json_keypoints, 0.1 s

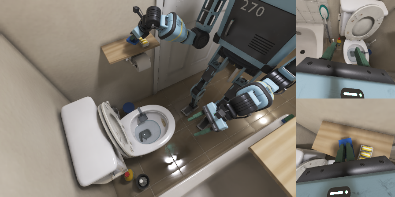R 413 -467 955, 19 -63 -75, -96 -29 0, 7. L 521 112 884, 70 -33 -64, -43 -90 -1, 60. Base. Camera 806 150 1505, -31 -39 -87, -77 64 -1
{"right": {"points": [390.5, -392.0, 1045.7, 426.1, -463.5, 955.2, 400.6, -471.2, 955.1]}, "left": {"points": [437.8, 151.4, 959.9, 504.1, 75.8, 883.2, 538.8, 147.6, 883.8]}, "base": [0.0, 0.0, 0.000]}

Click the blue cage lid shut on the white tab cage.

{"right": {"points": [381.1, -367.7, 1043.7, 397.1, -445.4, 953.2, 377.1, -446.9, 953.1]}, "left": {"points": [437.7, 151.6, 959.5, 504.0, 76.0, 882.8, 538.7, 147.9, 883.4]}, "base": [-0.1, 0.0, 0.000]}
